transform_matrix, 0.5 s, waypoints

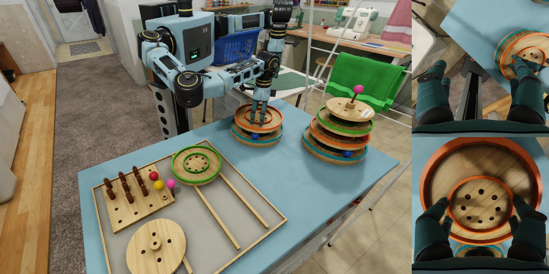R 467 -43 93, 1 1 -100, -31 95 0, 106, tips 19 -60 131, 19 62 131, -19 62 131, -19 -61 131. L 425 137 223, 0 0 -100, 41 -91 0, 112, tips 19 66 131, 19 -66 131, -19 -66 131, -19 66 131. Base. Camera 728 -740 555, -48 61 -63, 80 60 -3
right matrix: -0.951 -0.309 0.009 0.467 -0.309 0.951 0.006 -0.043 -0.011 0.003 -1.000 0.093; gripper: 0.106; thumb: 0.019 -0.060 0.131; index: 0.019 0.062 0.131; middle: -0.019 0.062 0.131; ring: -0.019 -0.061 0.131
left matrix: 0.913 0.407 0.000 0.425 0.407 -0.913 0.001 0.137 0.000 -0.001 -1.000 0.223; gripper: 0.112; thumb: 0.019 0.066 0.131; index: 0.019 -0.066 0.131; middle: -0.019 -0.066 0.131; ring: -0.019 0.066 0.131
base: 0.000 0.000 0.000

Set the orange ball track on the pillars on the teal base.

right matrix: -0.951 -0.309 0.009 0.467 -0.309 0.951 0.002 -0.043 -0.010 -0.001 -1.000 0.079; gripper: 0.092; thumb: 0.019 -0.017 0.131; index: 0.019 -0.004 0.124; middle: -0.017 -0.004 0.123; ring: -0.019 0.004 0.123
left matrix: 0.913 0.407 0.000 0.425 0.407 -0.913 0.002 0.137 0.001 -0.002 -1.000 0.223
